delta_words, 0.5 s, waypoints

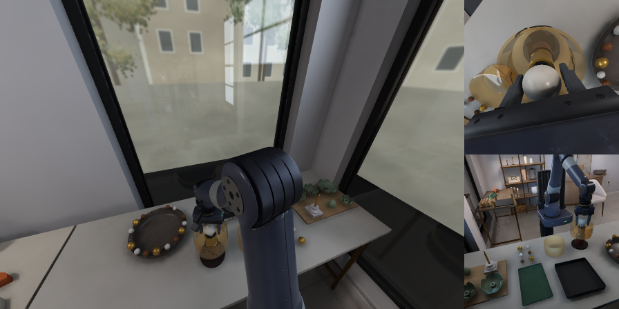R -91 595 403, 0 100 1, -100 0 4, 63. Base. Camera 775, 0 50 87, 100 0 0

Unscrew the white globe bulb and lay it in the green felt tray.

R right 0 cw 68 B500500500
